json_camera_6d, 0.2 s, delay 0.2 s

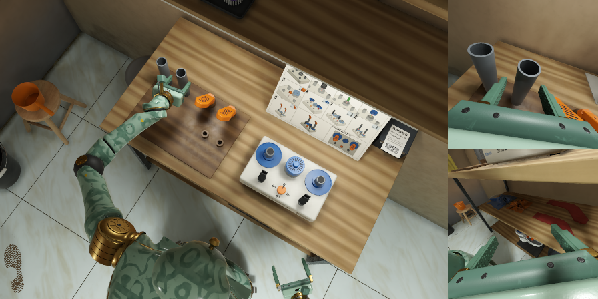R 253 455 1496, -20 -75 63, 97 -24 2, 110. L -174 -260 1467, 32 -60 73, 93 35 -11, 66. Base. Camera 2266, 0 -30 -95
{"right": {"position": [0.253, 0.455, 1.496], "rotation": [-0.135, -0.615, -0.777, 0.970, -0.244, 0.025], "gripper": 0.110}, "left": {"position": [-0.174, -0.260, 1.467], "rotation": [0.189, -0.714, -0.674, 0.929, 0.353, -0.113], "gripper": 0.066}, "base": [0.000, 0.000, 0.000]}

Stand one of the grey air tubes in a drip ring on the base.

{"right": {"position": [0.253, 0.455, 1.496], "rotation": [-0.135, -0.615, -0.777, 0.970, -0.244, 0.025], "gripper": 0.110}, "left": {"position": [-0.163, -0.277, 1.491], "rotation": [0.190, -0.714, -0.674, 0.929, 0.353, -0.113], "gripper": 0.066}, "base": [0.000, 0.000, 0.000]}
